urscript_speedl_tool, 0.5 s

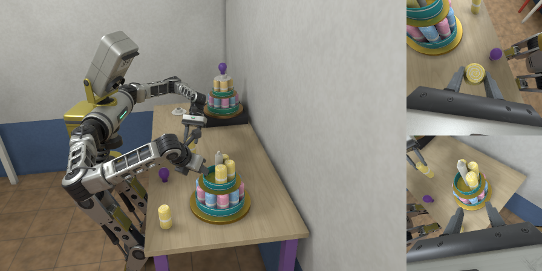R -45 613 873, 35 77 54, 84 0 -54, 51. L -94 743 1299, -21 77 -60, -94 0 34, 44. Base. Camera 1707, -2 48 87, 100 5 0

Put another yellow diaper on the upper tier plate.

speedl(in_tool([0.001, 0.000, 0.001, 0.00, 0.00, 0.00]), a=5) # right
rq_move(137) # right
speedl(in_tool([0.071, -0.047, -0.003, 0.26, 0.00, -0.31]), a=5) # left
rq_move(160) # left
set_base([0.000, 0.000, 0.000])
